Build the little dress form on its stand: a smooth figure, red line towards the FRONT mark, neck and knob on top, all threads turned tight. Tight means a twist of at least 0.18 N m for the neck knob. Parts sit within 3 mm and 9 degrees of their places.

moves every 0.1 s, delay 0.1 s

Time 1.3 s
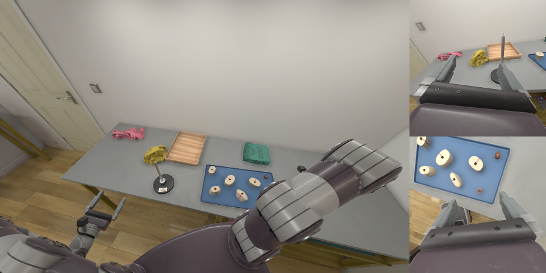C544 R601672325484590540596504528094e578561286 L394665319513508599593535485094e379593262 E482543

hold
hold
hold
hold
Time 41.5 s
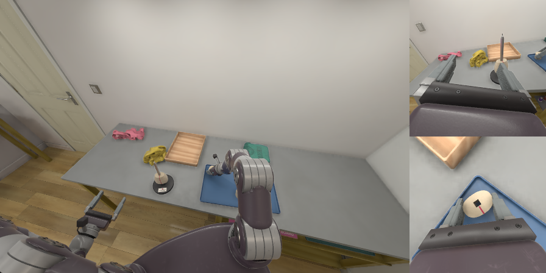C544 R512725391463581546578500562061e535618332 L393665320513508599592535485094e377594263 E482543

R494468495498503499500
R485464490495507497500
R477466484492511495500
R471468480491513494500
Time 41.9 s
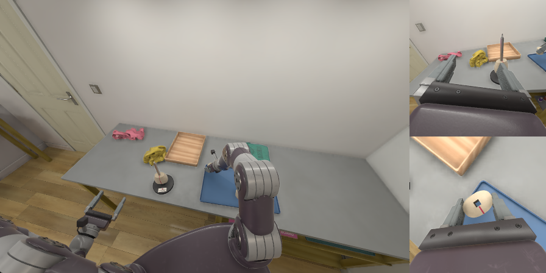C544 R507712388469584545583500556061e531605330 L393665320513508599592535485094e377594263 E482543

R470471479491513495500
R474476481493512497500
R480481485495509498500
R487488489497506499500
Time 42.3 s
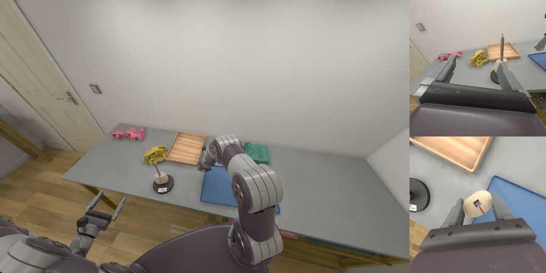C544 R496701381483590540592500540061e520590324 L393665320513508599593535485094e378594263 E482543

R492492493498504499500
R492492493498504499500
R488488492498505500500
R482483488498508500500
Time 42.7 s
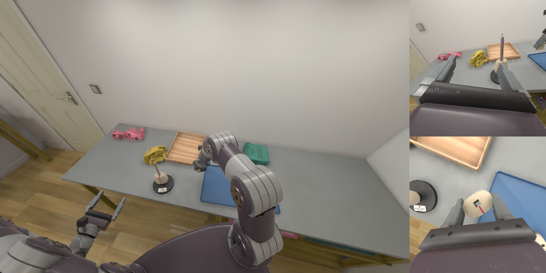C544 R491697378487592538594500534061e515586322 L393665320513508599592535485094e377594263 E482543

R477478484497511499500
R478480484498510499500
R483484488499507500500
R490490492499505501500
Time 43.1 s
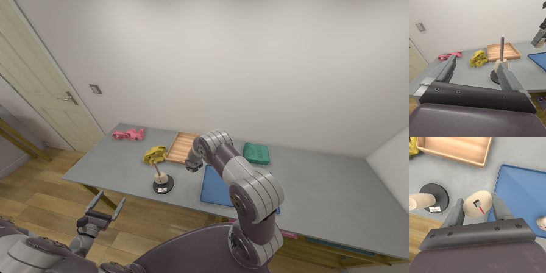C544 R482689372493593537598500521061e509579317 L393665320513508599593535485094e378594263 E482543

R494493495500504501500
R491491494500504500500
R485485490500506500500
R480480486501509500500
